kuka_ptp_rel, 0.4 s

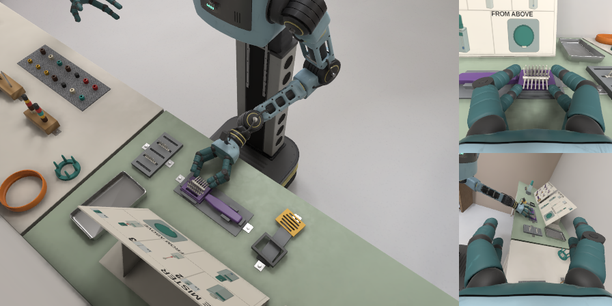R joints 34 117 -60 113 11 77 126, 340 -314 1146, 21 97 -15, 89 -12 43, 112, tips 19 -66 131, 19 66 131, -19 66 131, -19 -66 131. L joints -28 9 -10 117 -54 -14 148, 482 207 899, 99 -1 -17, -1 -100 0, 45, tips 19 31 131, 19 -30 131, -19 -31 131, -19 30 131. Torso joints 739. Base. Camera 891 668 1920, -42 -37 -83, -63 78 -3

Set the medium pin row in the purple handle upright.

L: PTP_REL {A1 0.13, A2 0.13, A3 -0.26, A4 0.08, A5 0.31, A6 -0.69, A7 -0.19}
L: GRIP(41.9)
L: SET_thumb({thumb_x 0.0, thumb_y -1.7, thumb_z 0.0})
L: SET_index({index_x 0.0, index_y 0.9, index_z 0.0})
L: SET_middle({middle_x 0.0, middle_y 1.5, middle_z 0.0})
